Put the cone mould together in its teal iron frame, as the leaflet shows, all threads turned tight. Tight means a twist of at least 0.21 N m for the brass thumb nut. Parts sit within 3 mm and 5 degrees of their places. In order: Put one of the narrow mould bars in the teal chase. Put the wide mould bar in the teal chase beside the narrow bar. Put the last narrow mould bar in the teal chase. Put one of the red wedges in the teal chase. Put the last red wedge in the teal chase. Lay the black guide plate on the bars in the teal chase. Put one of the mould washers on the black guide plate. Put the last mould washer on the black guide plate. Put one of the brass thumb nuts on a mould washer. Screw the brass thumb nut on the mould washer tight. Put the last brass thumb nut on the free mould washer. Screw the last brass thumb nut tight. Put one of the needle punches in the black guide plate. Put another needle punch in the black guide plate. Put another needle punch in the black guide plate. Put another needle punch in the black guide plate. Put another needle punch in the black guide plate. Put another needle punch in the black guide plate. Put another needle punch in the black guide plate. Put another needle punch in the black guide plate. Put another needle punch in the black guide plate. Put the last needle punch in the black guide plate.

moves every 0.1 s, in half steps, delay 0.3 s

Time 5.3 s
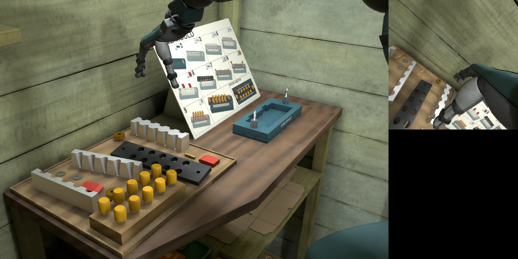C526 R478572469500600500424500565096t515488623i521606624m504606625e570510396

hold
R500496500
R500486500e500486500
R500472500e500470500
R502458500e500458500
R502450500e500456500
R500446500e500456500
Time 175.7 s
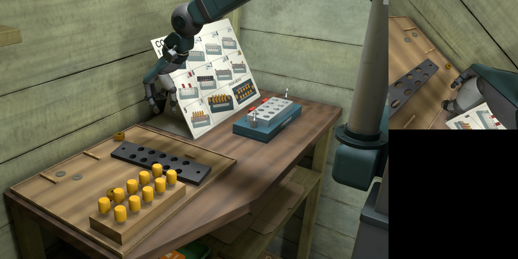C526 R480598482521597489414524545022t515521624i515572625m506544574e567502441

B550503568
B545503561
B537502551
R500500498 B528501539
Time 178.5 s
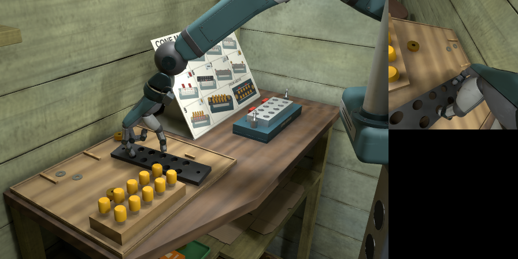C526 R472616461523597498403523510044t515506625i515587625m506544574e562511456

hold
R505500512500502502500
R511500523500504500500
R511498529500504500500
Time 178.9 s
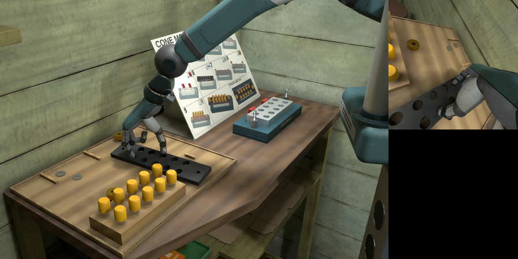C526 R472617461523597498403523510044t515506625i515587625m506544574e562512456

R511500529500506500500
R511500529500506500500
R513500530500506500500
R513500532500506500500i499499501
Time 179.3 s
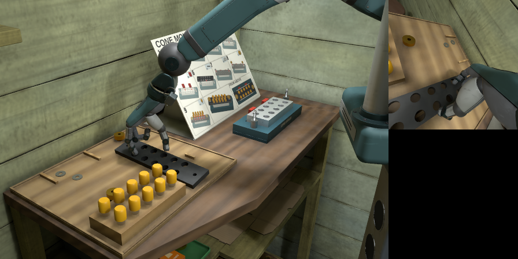C526 R473617466522597497403523512045t515506625i516588625m506544574e563510458

R511500531
R511500531500504500500
R511500529500506500500i499501500
R511500529500506500500
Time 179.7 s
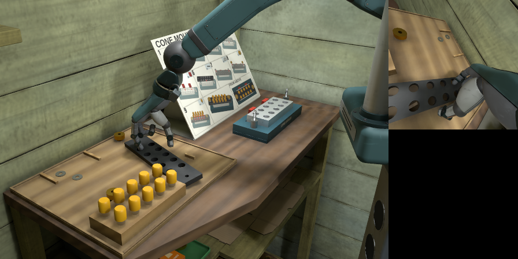C526 R476617472522597496404522517044t515506625i515586626m506544574e564509460

R510498527500504500500i499501499
R506492518
R504486509
R501480504i497500500
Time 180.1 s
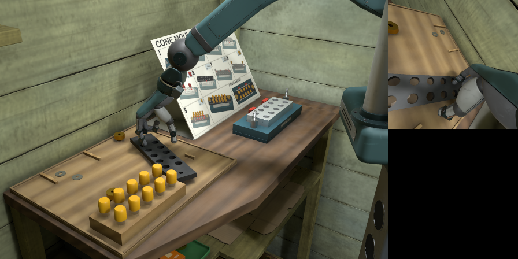C526 R478617477522598496404522520045t515506625i516588626m506544574e565508463

R501470502i499499500
R500468500
R500474500i501499500
R500486500i501500500
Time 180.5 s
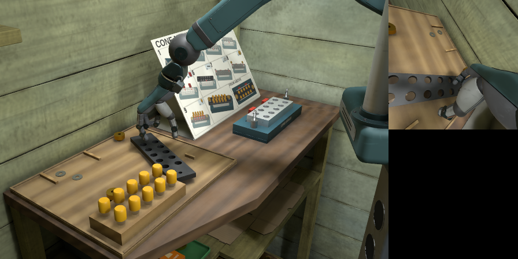C526 R478614478522598495405522520045t515506625i514588625m506544574e566506463

hold
R502498500
hold
Rt500496500i500504500
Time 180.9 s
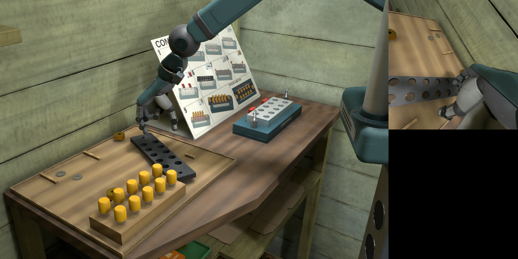C526 R478609478522598495405522520044t515506625i515587625m506544574e568504463

R502500492505490503500
R502500484510478509500
R503500480514472511500
R503502478516472512500
R505502481516472510500
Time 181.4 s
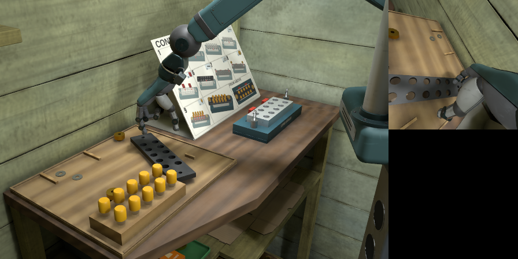C526 R478609478520598499403520516049t515503625i515591625m506544574e568503463

R505502481516472510500
R503502478516474510500
R503502478516474510500
R505502481518474510500
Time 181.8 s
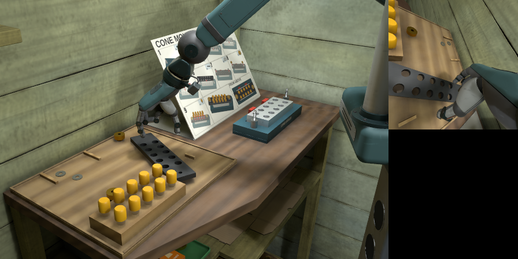C526 R479609474511599513401511497050t515502625i515591625m506544574e570500460

R505502481518474512500
R505502479518474512500
R505502479518474510500
R505502481518476510500
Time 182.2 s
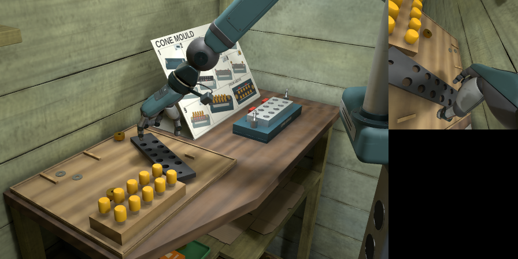C526 R479610471499597526402505479050t515502625i515591625m506544574e571498458

R505502481520476511500
R505504481520476511500
R504504482516480510500
R502502490511488507500
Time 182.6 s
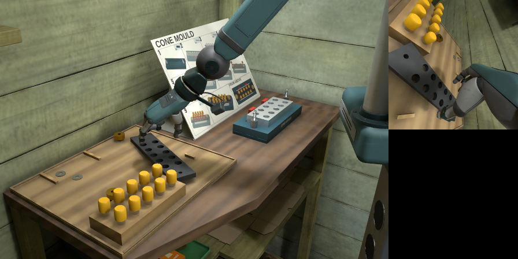C526 R479610467486592537408501462050t515502625i515591625m506544574e572496455

hold
R500500500500500500500
hold
R502502500
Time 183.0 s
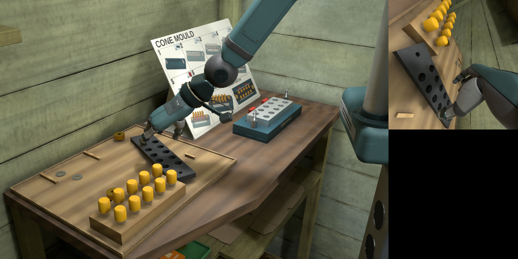C526 R479610464475586544413500451050t515502625i515591625m506544574e573496454

R502514499
R503528497
R502534499
R502534499
R502528500
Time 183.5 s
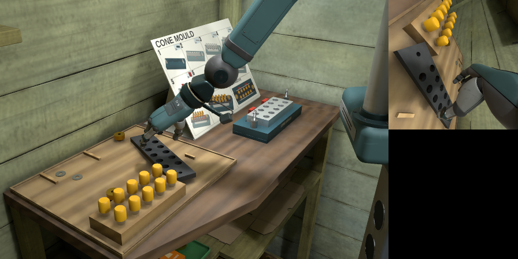C526 R480612464475586544413500451050t515502625i515591625m506544574e572496454

R500522500
hold
R500504498
hold
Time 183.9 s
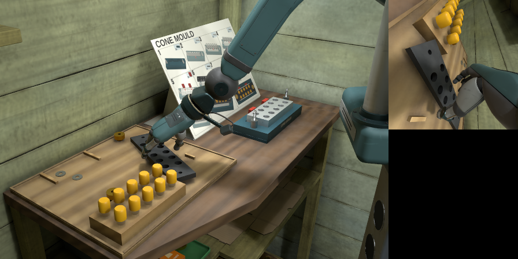C526 R480619464476586544413500451050t515502625i515591625m506544574e569500454

hold
Rt500504500i500495500
hold
Rt500504500i500495500
Rt500504500i500495500
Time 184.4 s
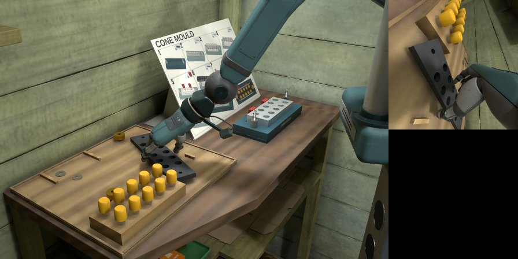C526 R480620464475586544413500451050t515502625i515591625m506544574e568501454

Rt500504500i500495500
Ri500495500
Rt500503500i500501500
Rt500499500i500501500
Rt501507500i501490500m500500499
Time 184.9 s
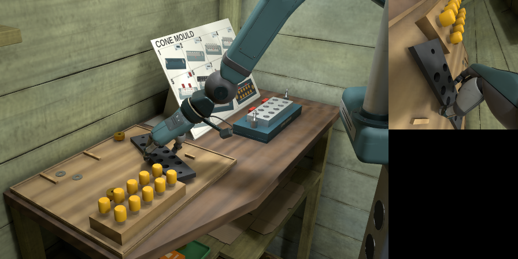C526 R480620464475586544413500451040t515509625i515584625m506544574e568501454

Rt501517498i501480498m500500497
Rt501525497i502473496
Rm500500497
Rt502526496i503473495m500500497
Rm500500497
R501498502m500500497
R501494502
R503488503t501525496m500500497
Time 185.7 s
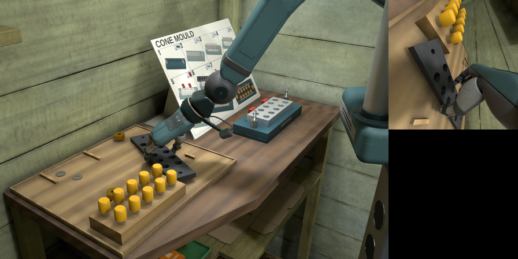C526 R480620464475586544413500451037t515511625i515582625m506544569e568501454

R505484505
R503482505502500500500m500500497
R501488502
R500490500
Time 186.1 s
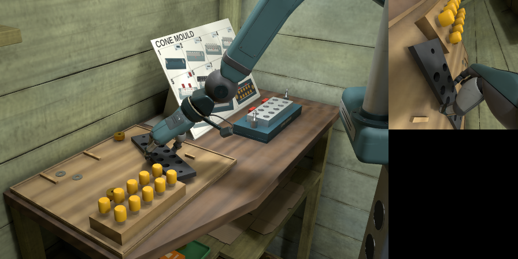C526 R480619464476586544413500451037t516511625i516582626m506544566e569501454

Rm500501499
hold
R502496500
R502482500
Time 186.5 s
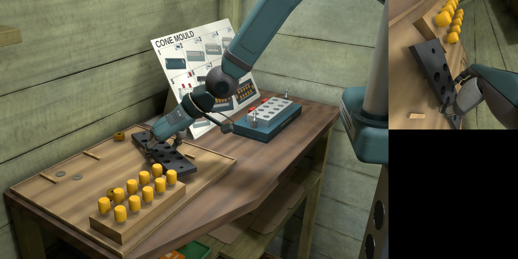C526 R480617465475586545413500451037t516511625i516582626m506544564e570499454

R502466500
R502458499
R504454499
R517452498
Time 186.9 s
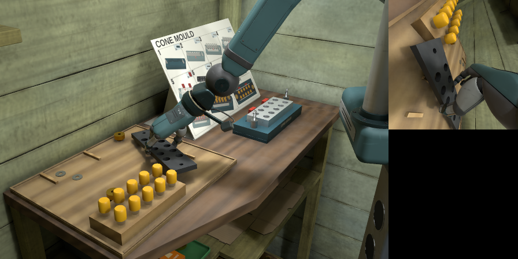C526 R480615465475586545413500451037t516511625i516582626m506545563e570498454

R536452496500500500500
R562460492
R582470491
R595480490
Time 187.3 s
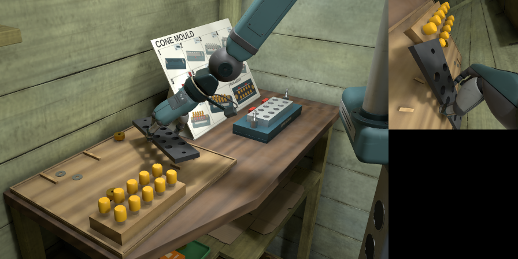C526 R483606465475586545413500451037t516511625i516582626m506545563e575492454

R597484490
R595486490
R586486492
R567490493
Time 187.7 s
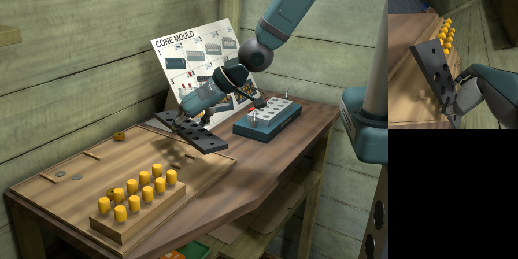C526 R500600463475586544413500451037t516511625i516582626m506545563e587483452

R547494495500500498500
R523496497
hold
hold
